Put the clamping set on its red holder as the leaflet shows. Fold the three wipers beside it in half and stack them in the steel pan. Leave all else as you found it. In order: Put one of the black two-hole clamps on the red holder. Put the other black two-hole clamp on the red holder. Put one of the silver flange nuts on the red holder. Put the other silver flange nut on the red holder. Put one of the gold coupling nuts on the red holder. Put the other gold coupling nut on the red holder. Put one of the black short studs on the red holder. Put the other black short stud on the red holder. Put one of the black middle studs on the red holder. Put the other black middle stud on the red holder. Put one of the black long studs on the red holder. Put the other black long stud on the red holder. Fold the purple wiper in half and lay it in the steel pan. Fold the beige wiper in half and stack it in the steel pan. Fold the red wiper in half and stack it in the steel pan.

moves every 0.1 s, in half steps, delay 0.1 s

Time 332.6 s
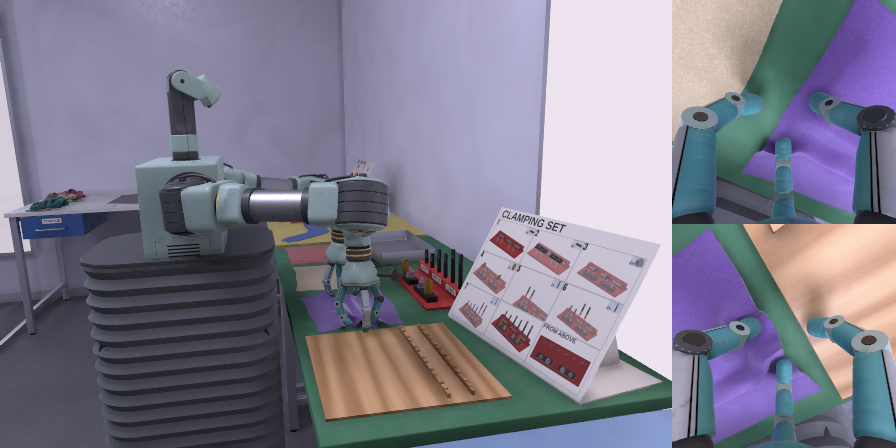C511 R512618526502599489423494436050t500466647i529517647m472516646e509537467 L501617585498599512594506466052t500535647i528484647m470482647e484555646

Rt500506500i495498500m504497500 Lt500494500i495503500
Rt500507499i495497500m505497500 Lt500493499i495502500m500501499
Rt500507500i496497500m505497500 Lt500493499i495502500
Rt500506500i495497500m501499500 Lt500494500i495503500
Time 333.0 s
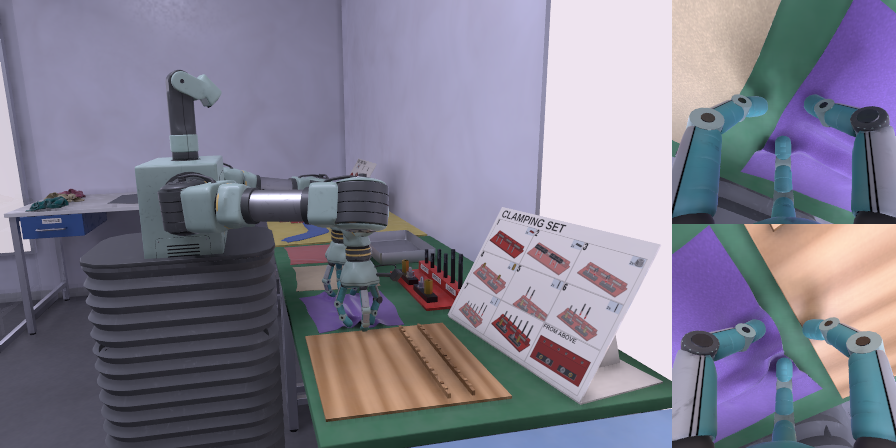C511 R511617526502599489423494436042t500472647i525514647m474515647e509537467 L501617585498599512594506466043t500530647i522487647m471482647e484555646

Rt500506500 Lt500495500i495503500
Rt500506500i494497500 Lt500499500i495503500m499501500
Rt500506500 Li495503500
Rt500506500 Li495503499
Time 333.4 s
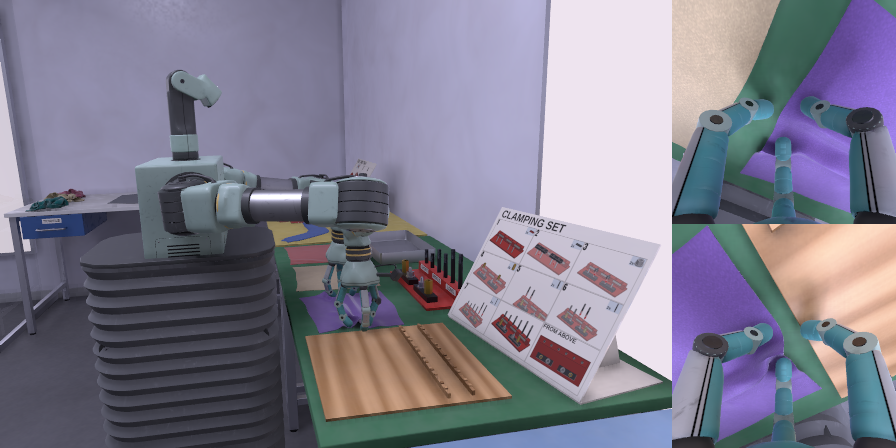C511 R511617526502599488423494437036t500479647i523513647m473515647e509537467 L501618585498599512594506466038t500527647i517490647m470482646e484555646

Rt500506499i494497499 Li495503500
Rt500506499i494496499 Li495503500
Rt500506500
Li495503500
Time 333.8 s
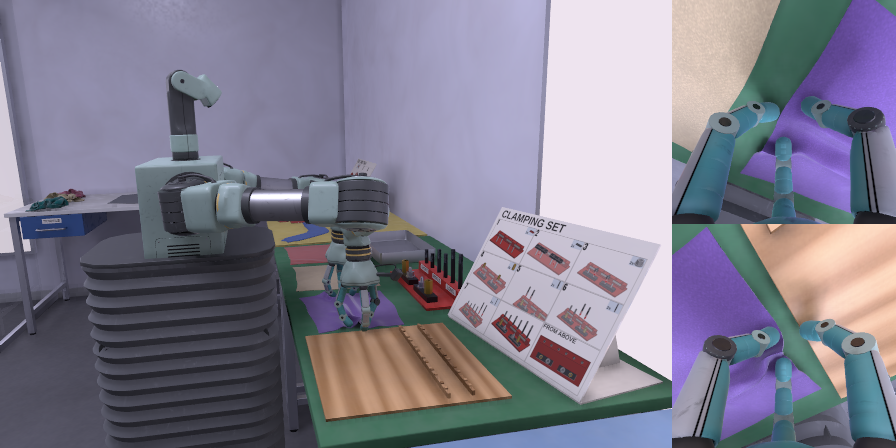C511 R511617526502599488423494437030t500487646i522513647m473515647e509536467 L501618585499599512594506465034t500527647i511493647m470482646e484555646

Rt500504500 Li495503500
Rt500505500i494497500 Li495503500
Rt500505500 Li495503500
Rt500505500i499499500 Li495503500
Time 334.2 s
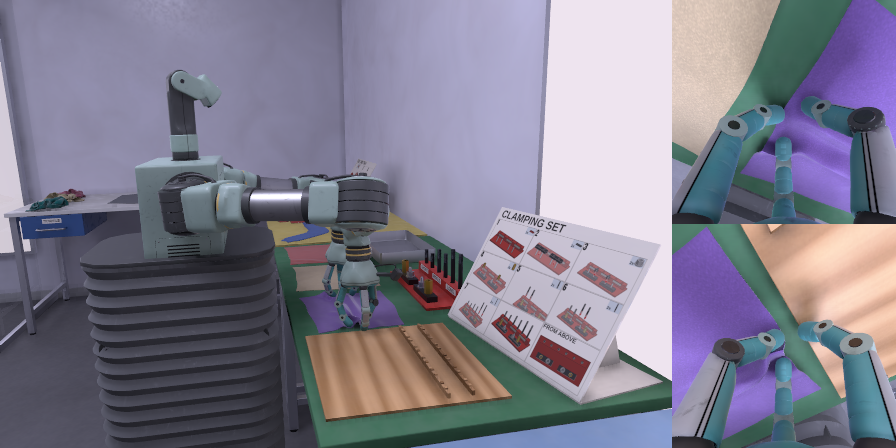C511 R511617526502599488423494437026t500492647i521512647m473515647e509536467 L501618585499599512594506465030t500527647i507496647m470482646e484555646

Rt500506500i499499499 Li495503500
Rt500503500i497498499m502499500 Lt500496499i496502498m503502500
Rt500503498i492495498m506496498 Lt500492497i493504494m508505498
Rt500506495i487492495m511494496 Lt500490497i492505493m510507497
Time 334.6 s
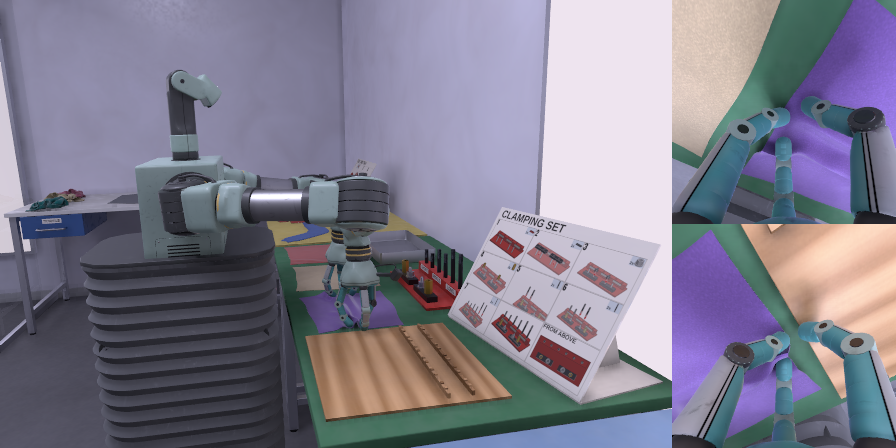C511 R511617526502599487423494437021t500498647i521512647m475515647e509536467 L501618585498599512594506465025t500527647i501499646m471482646e484555646

Ri486492495m511494496 Lm510506497
Lt500496499
Lt500497499i497501499m504502499
L497496501t500498500i498501500
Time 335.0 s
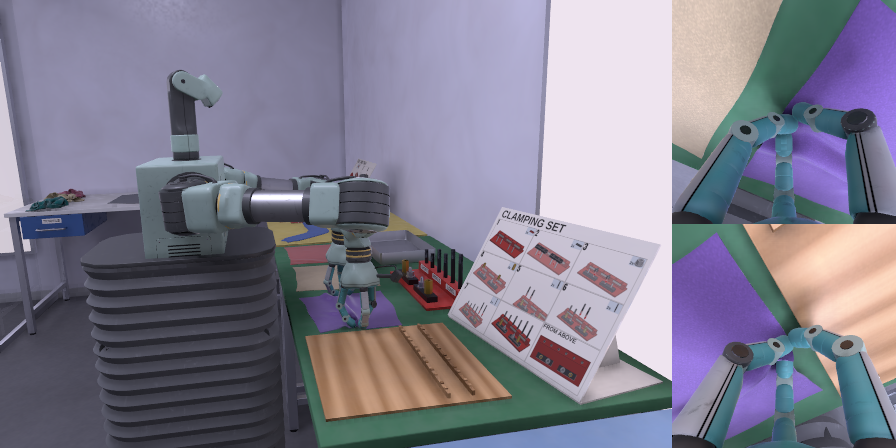C511 R511618526502599488423494436008t500502643i511507644m483511644e509537467 L501618586498599512594506466015t500518644i494504641m480488643e484555646

Lt500498500m502501500
Lt500498500i498502500m502501500
Lm502501500
Lt500497499m502501500
R498500499 Lm502501500
Lt500497499i499501499
Rt500505498i492495496m507495497 Lm501501500
Rt500508495i488493493m511493494 Lm501501500
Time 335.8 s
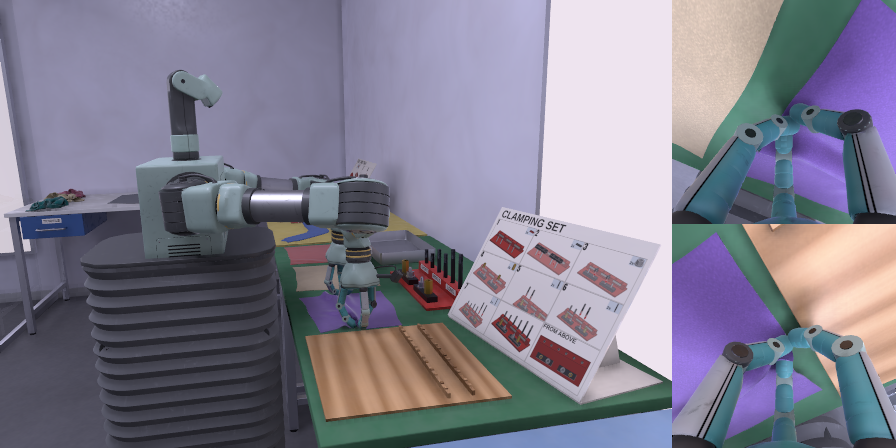C511 R511618526502599488423494436007t500502643i511507644m483511644e509537467 L501618586498599512594506466012t500515644i492504641m484491643e484555646

Rt500509495m512493494 Lt500497500
Ri488493493 Lt500504503i509496506m495498504
Lt500500502m499499503
Lt500499502
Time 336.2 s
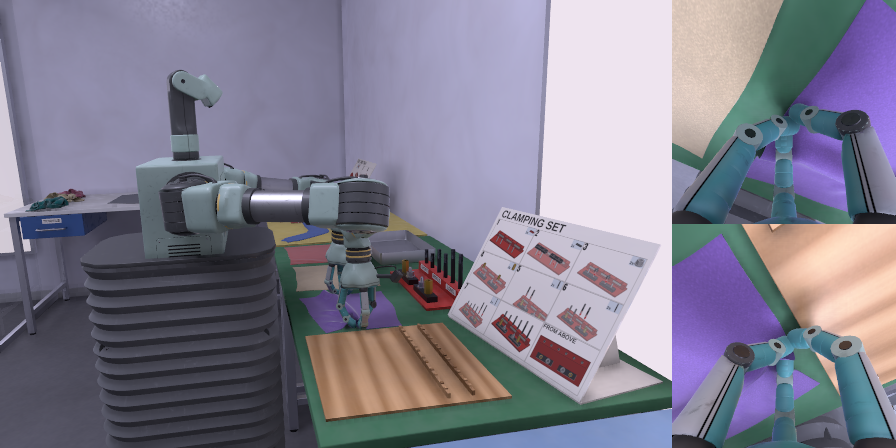C511 R511618526502599488423494436006t500503643i510506644m484510643e509537467 L501618586498599512594506466012t500515645i492503642m484491644e484555646

Lt500497501m502501501
R498498499 L498498499t500496501m503502501
L497498501t500503500i516492500
R497496501 L497496501t500504500i516492500
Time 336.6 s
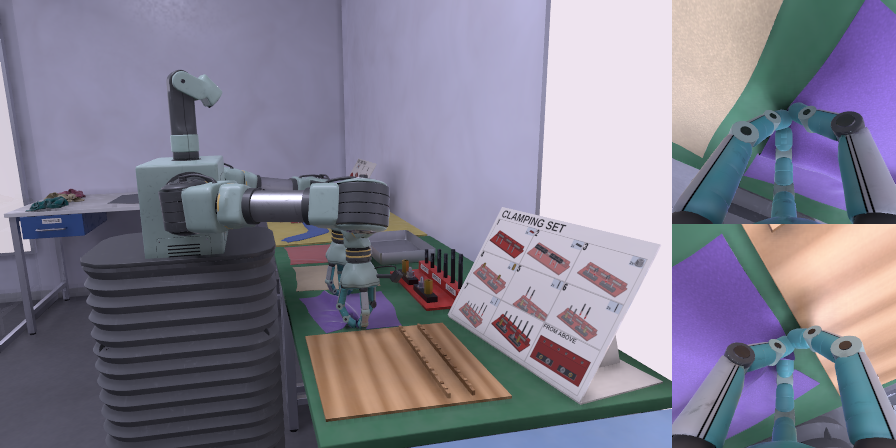C511 R511618526502599488423494436006t500503643i510506644m485510643e509537467 L501618586498599512594506466006t500514647i499500647m484491647e484555646

R497494501 L497494501t500505499
R497490501 L497488501t500504500m500499500
R499488502t500503498i494496497m504496498 L498486499t500505500i506497501m496497500
R499486502t500501500i497498499m501498500 L498482499t500511500i511493500m489493499
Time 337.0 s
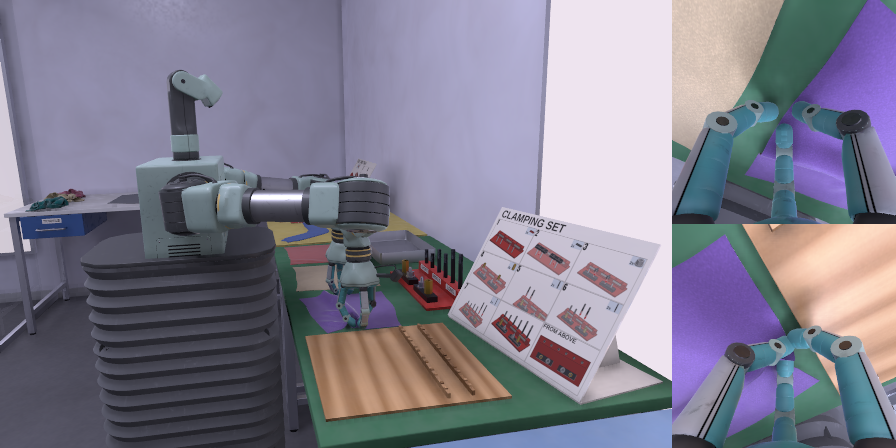C511 R511618526502599488423494436006t500503643i510506644m485510643e509537467 L501617586498599512594506466017t500518646i514492646m486492647e484554646

R499486502 L498482499t500519500i518490500m482490500
R499486502 L497482501t500521500i520488500m480489500
R497486501 L497482501
R496486503t500503499 L497482501
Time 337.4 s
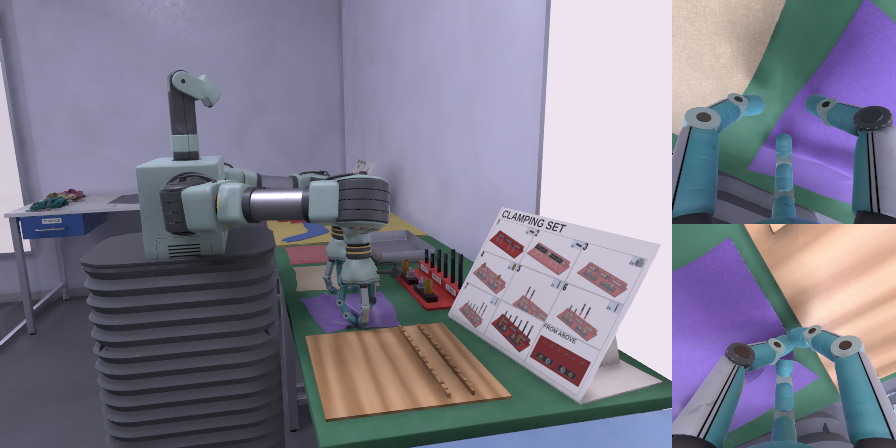C511 R511616526502599488423494436007t500502644i511507645m484510644e509536467 L501615586498599512594506466052t500536647i529483647m471483647e484552646

R496486503 L498482499
R499486502 L498482499
R499488502i495497498m503498499 L498484499
R499490502 L497488501
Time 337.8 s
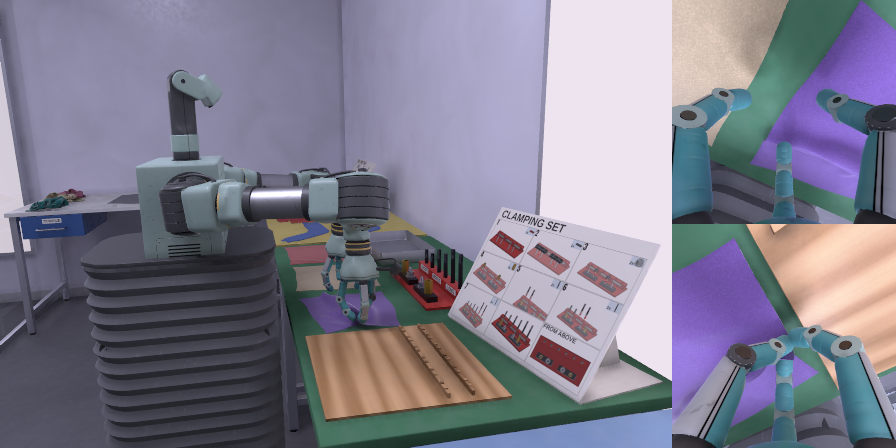C511 R511614527502599488423494436007t500503644i512507645m484510644e509534467 L501612586498599512594506466069t500543647i537478647m463479647e484550646

L497492501
R497494501
hold
hold
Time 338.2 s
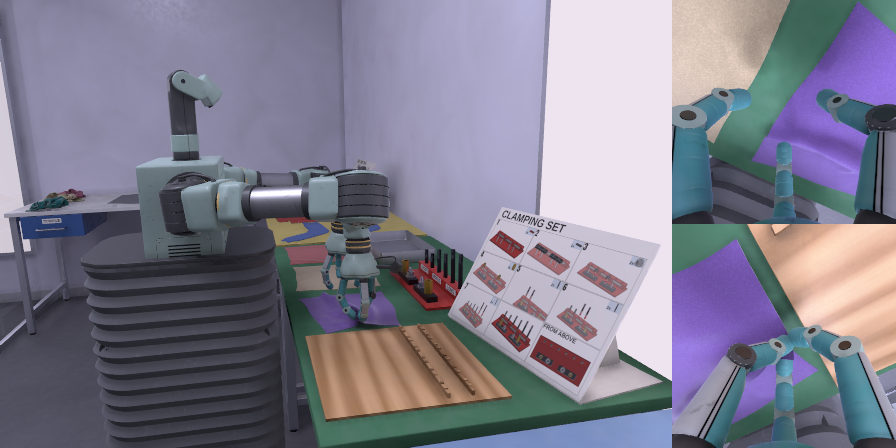C511 R511613527502599488423494436007t500502645i511507645m484510645e509534467 L501611586498599512594506466069t500543647i537478647m463479647e485548646

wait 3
L497498501t500507500i506497500m494497500
L496498503t500514500i512493500m488493500
L493500505i511494500
L492502507
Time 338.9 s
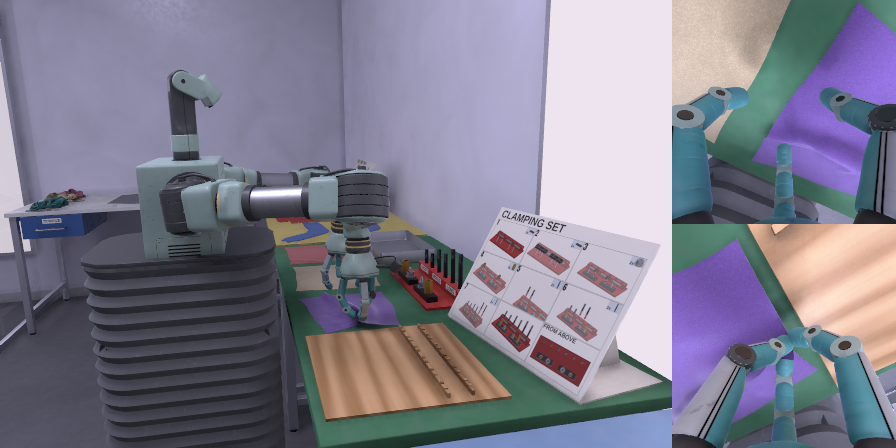C511 R511613527502599488423494436007t500502645i511507645m484510645e509533467 L501611586498599512594506466080t500549647i542476647m458476647e484548646

L491502509
L491502509
L489504508
L490506506
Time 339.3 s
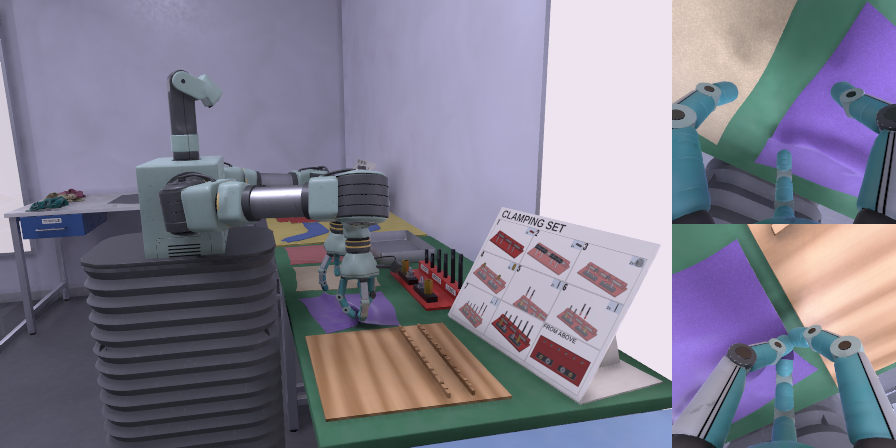C511 R511613527502599488423494436007t500502645i511507645m484510645e509533467 L500611587498599512594506466096t500557647i548472647m451472647e484549648

L494508503
L496510503
L497510501
L497510501
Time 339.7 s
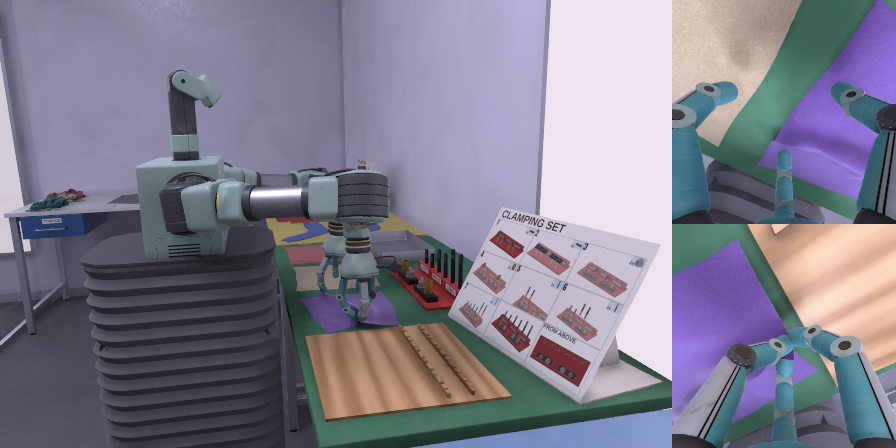C511 R511613527502599488423494436007t500502645i511507645m484510645e509533467 L499613588498599512594506466096t500557647i548472647m451472647e483550648

L497510501
L497510501
L497510501
L500508500
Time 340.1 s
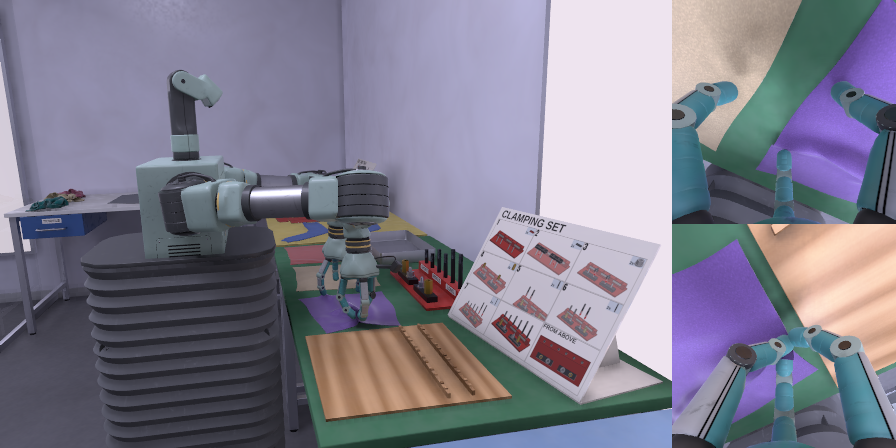C511 R511613527502599488423494436007t500502645i511507645m484510645e509533467 L499615588498599512594506466096t500557647i548472647m451472647e483552648

L500506500
hold
hold
hold
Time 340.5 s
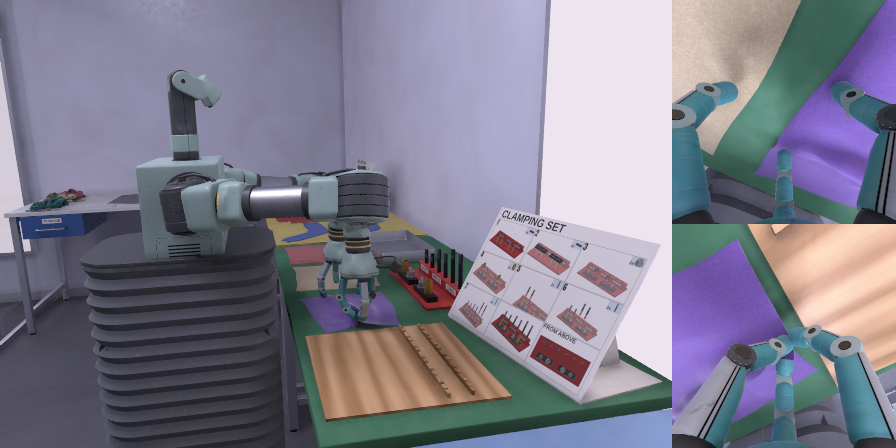C511 R511613527502599488423494436007t500502645i511507645m484510645e509533467 L499617588498599512594506466096t500557647i548472647m451472647e483553648

hold
L497502501
L497504501
L497506501
L497506501
hold
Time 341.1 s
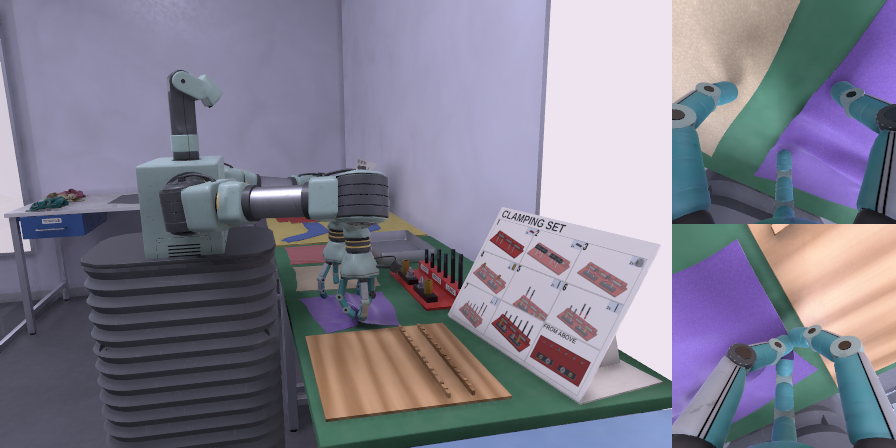C511 R511613527502599488423494436007t500502645i511507645m484510645e509533467 L499617588498599512594506466096t500557647i549472647m451472647e482554648

hold
L497502501
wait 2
Lt500499500m501500500
Lt500495500i495503500m506503500
Lt500491500i490505500m510506500
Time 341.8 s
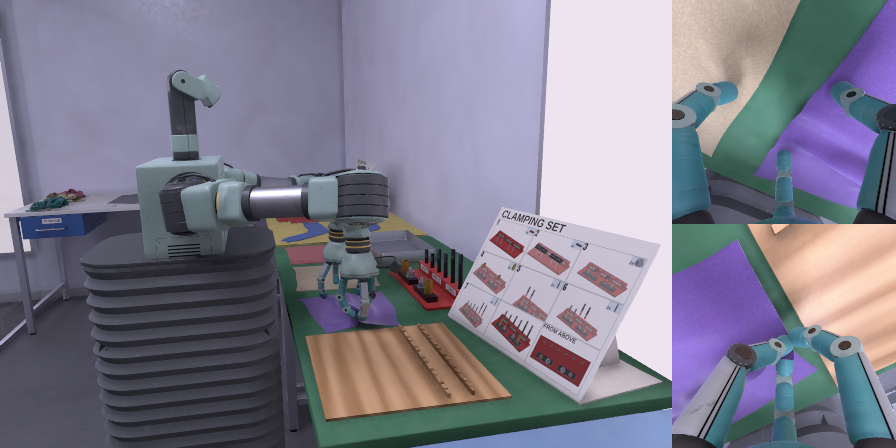C511 R511613527502599488423494436007t500502645i511507645m484510645e509534467 L499617588498599512594506466096t500557646i548472647m451472646e482554649

Lt500488500i487508499m514508500
L497502501t500487499i487508498m516510499
Lt500488499i490506498m514509498
L498502499t500491499i494503499m509506499
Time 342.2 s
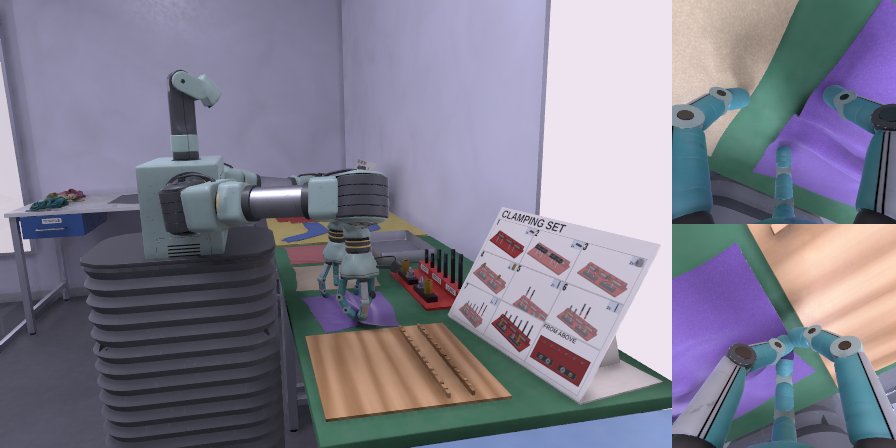C511 R511613527502599488423494436007t500502645i511507645m484510645e509534467 L499617588498599512594506466074t500548646i537479646m461477646e482554648

Lt500497500i500499500m501501500
L496502498t500504500i508495501m492495501
Lt500508501i512493502m488493502
Lt500508501m488493501
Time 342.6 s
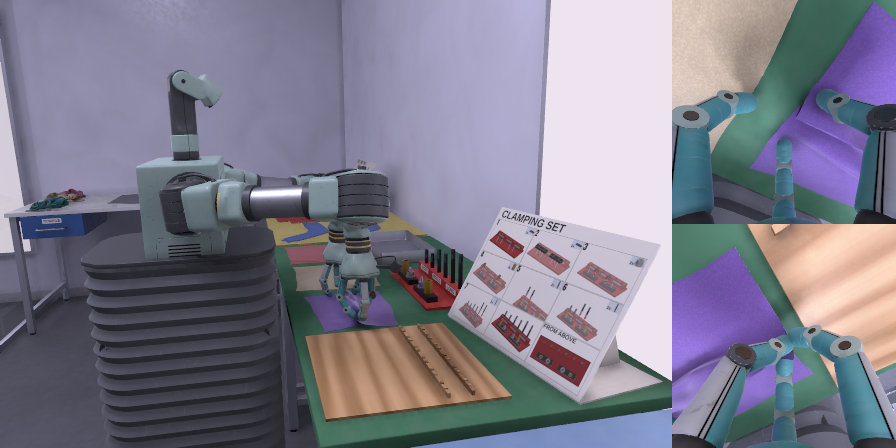C511 R511613527502599488423494436007t500502645i511507645m484510645e509533467 L499618588498599512594506466063t500543646i533480645m467481645e483554648

Lt500509501m488493501
Lt500509501i503499500m488493501
Lt500509501m488493501
Lt500509500
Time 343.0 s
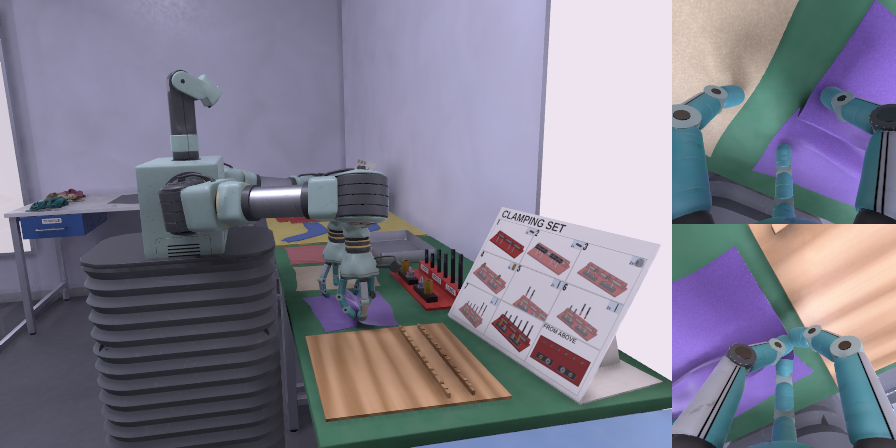C511 R511613527502599488423494436007t500502645i511507645m484510645e509533467 L499618588498599512594506466078t500547646i543475647m461477646e483554648

Lm489494500
Lt500503500i499500500m497498501
L496504498t500493500i493504499m506504500
Lt500486499i486508498m513509498
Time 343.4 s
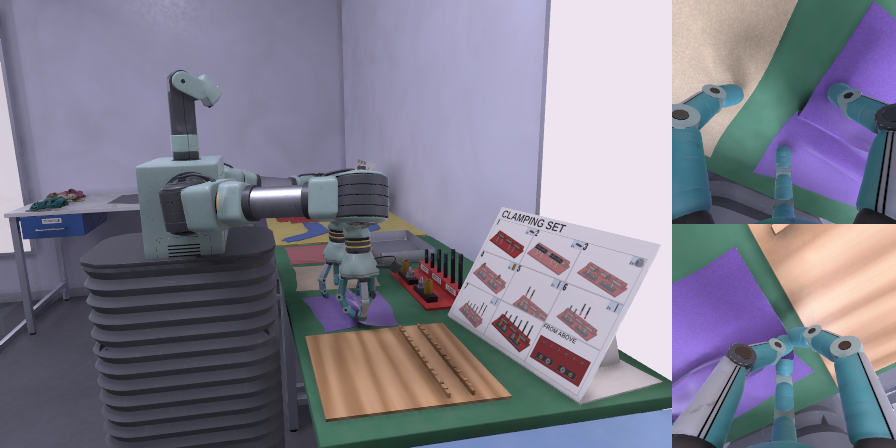C511 R511613527502599488423494436007t500502645i511507645m484510645e509534467 L499617588498599512594506466086t500554646i544475647m458475646e483554648

L496504498t500481498i481511496m520513496
Li487507498m516510497
L496502500t500488499
Lt500503501i510494503m489493503
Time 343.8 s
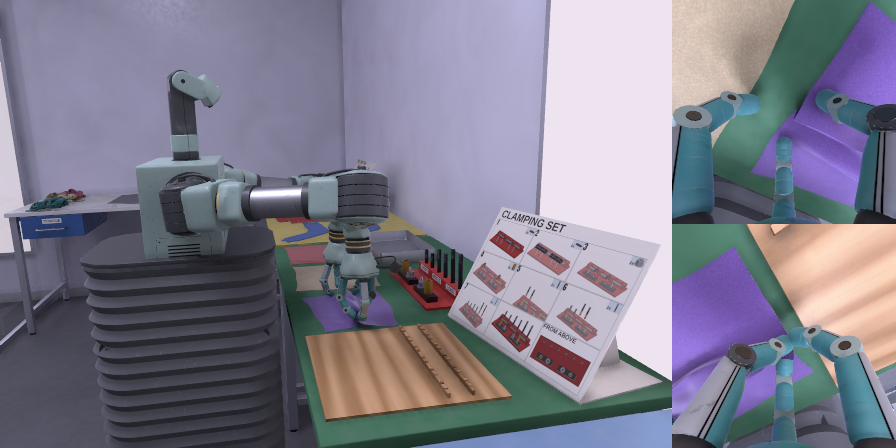C511 R511613527502599488423494436007t500502645i511507645m484510645e509534467 L500618587499599512594505466051t500540645i527484644m474485644e483554648

Lt500510501i515492502m483491503
L496500500t500512502i513492502
Lt500513501m489494501
L499502497t500511501m491495501
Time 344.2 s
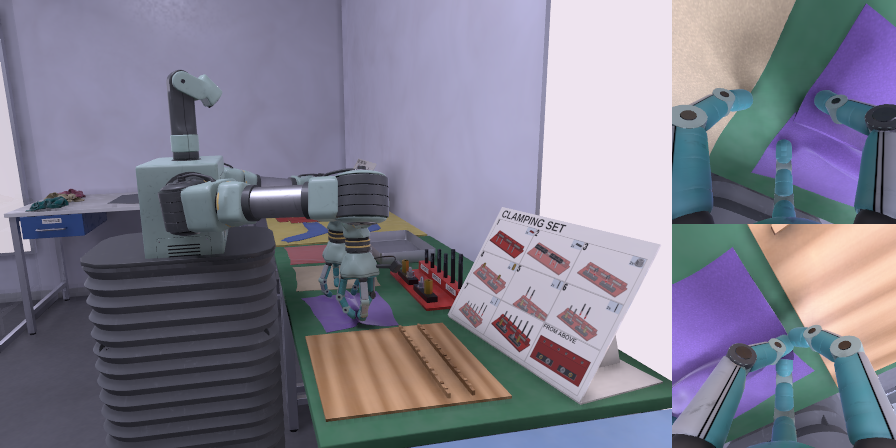C511 R511613527502599488423494436007t500502645i511507645m484510645e509533467 L499618587498599512594506466067t500542646i538478646m466480646e483554648

Lt500511501m492495501
Li501500500
Lt500504501i499501500m498499501
Lt500496500i495504500m505504500
L499504497t500491499i489507498m511507498
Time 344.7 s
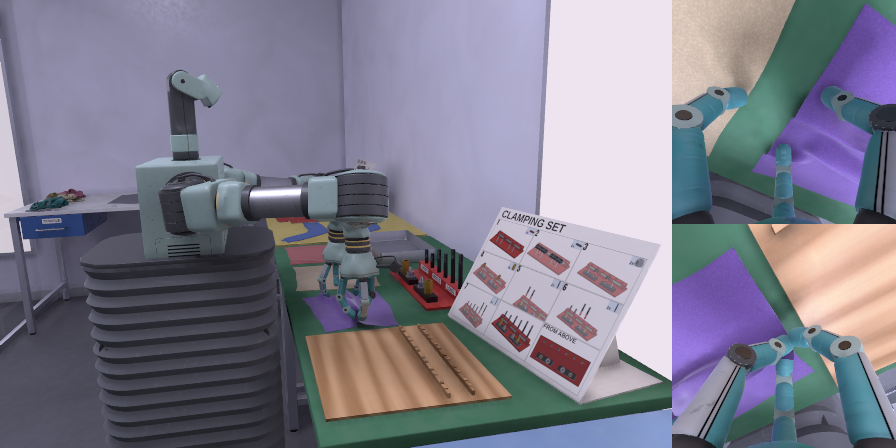C511 R511613527502599488423494436007t500502645i511507645m484510645e509534467 L499617587498599512594506466076t500547647i540476647m461477646e483554648

Lt500487498i485509497m516510497
Lt500489499i490505498m512508498
Li496502499
Lt500495500i501500501m500500501
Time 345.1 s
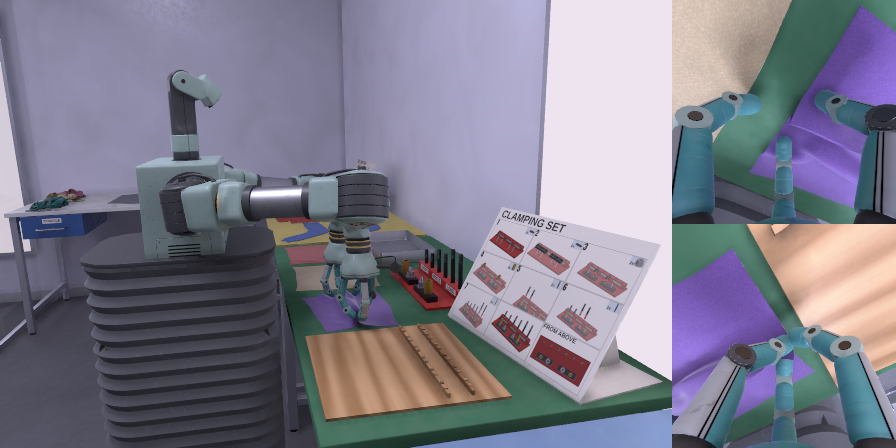C511 R511613527502599488423494436007t500502645i511507645m484510645e509534467 L500618587499599512594505466051t500540646i527484644m474485644e483554647

L494502499t500499500i505497501m494497501
Lt500503500i509495502m489494502
Lt500504501i509494502m488493502
Lt500505501i507496501
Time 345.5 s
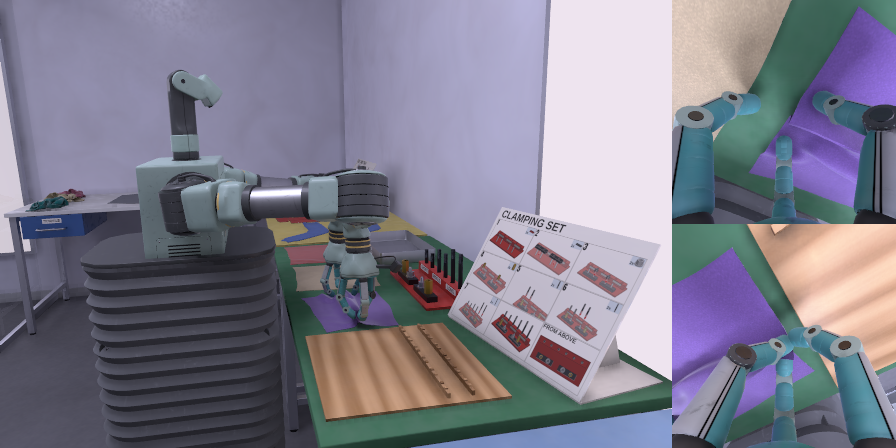C511 R511613527502599488423494436007t500502645i511507645m484510645e509533467 L500618587499599512594505466056t500539646i531482645m471483645e483554647

Lt500505501m492495501
Lm492495501
Lt500505501m492495501
L496502498t500503501i499501500m494497501
